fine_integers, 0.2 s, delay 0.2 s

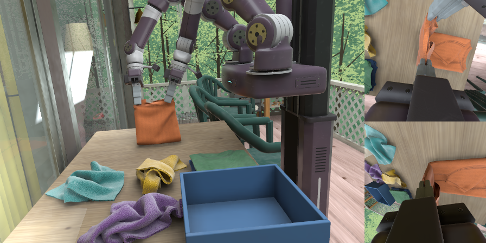R 489 -93 173, -1 41 -91, 0 -91 -41, 3. L 368 -93 174, 39 8 -92, 1 -100 -8, 5. Base. Camera 357 1016 373, -3 -97 -26, -100 5 -8
48872,-9337,17276,-27156,-15,75,320,36776,-9337,17384,-30000,49,-6179,457,0,0,0

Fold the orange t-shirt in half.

48789,-14387,16794,-26439,-13,67,0,36692,-14346,16840,-29598,41,-6034,0,-7,-1,0
